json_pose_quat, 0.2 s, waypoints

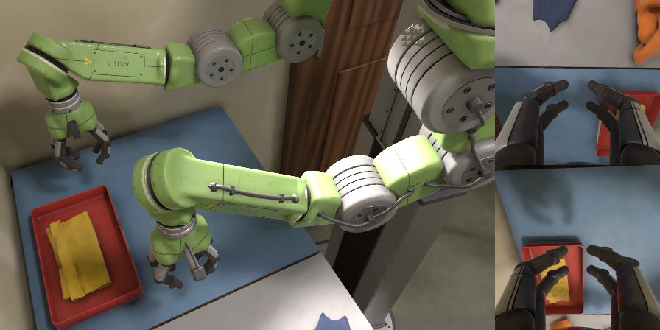R 597 -159 130, 0 0 -100, -99 -17 0, 28, tips 18 -22 146, 18 22 146, -18 22 147, -18 -22 146. L 440 164 126, 0 0 -100, 99 16 0, 28, tips 19 22 147, 18 -22 147, -18 -22 146, -18 22 146. Base. Camera 443 539 820, -19 -63 -75, -96 28 1
{"right": {"position": [0.597, -0.159, 0.130], "rotation": [0.001, -0.764, 0.646, 0.001], "gripper": 0.028, "thumb": [0.018, -0.022, 0.146], "index": [0.018, 0.022, 0.146], "middle": [-0.018, 0.022, 0.147], "ring": [-0.018, -0.022, 0.146]}, "left": {"position": [0.440, 0.164, 0.126], "rotation": [0.003, 0.649, 0.761, 0.000], "gripper": 0.028, "thumb": [0.019, 0.022, 0.147], "index": [0.018, -0.022, 0.147], "middle": [-0.018, -0.022, 0.146], "ring": [-0.018, 0.022, 0.146]}, "base": [0.000, 0.000, 0.000]}

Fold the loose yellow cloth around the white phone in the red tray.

{"right": {"position": [0.596, -0.159, 0.130], "thumb": [0.019, -0.022, 0.146], "ring": [-0.018, -0.023, 0.147]}, "left": {"position": [0.439, 0.164, 0.126], "thumb": [0.019, 0.022, 0.146], "middle": [-0.018, -0.023, 0.146]}}
